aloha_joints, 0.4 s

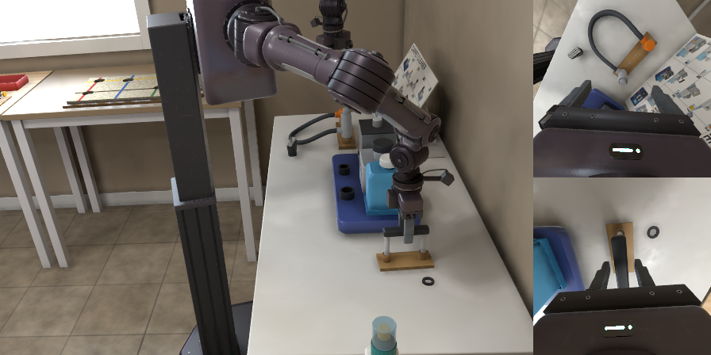R joints 84 69 -122 107 -53 -13 136, 364 -341 92, 0 0 -100, -20 -98 0, 44. L joints 126 70 -136 110 -74 6 -124, 421 372 269, 1 0 -100, 94 34 1, 110. Torso joints 869. Base. Camera -118 -1350 872, 14 86 -49, 98 -20 -8
[2.201, 1.229, -2.382, 1.922, -1.299, 0.111, -2.168, 1.00, 1.459, 1.206, -2.136, 1.868, -0.928, -0.224, 2.373, 0.40, 0.869, 0.000, 0.000, 0.000]

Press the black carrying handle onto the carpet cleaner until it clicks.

[2.201, 1.228, -2.382, 1.921, -1.299, 0.111, -2.168, 1.00, 1.460, 1.204, -2.135, 1.868, -0.930, -0.224, 2.375, 0.09, 0.869, 0.000, 0.000, 0.000]
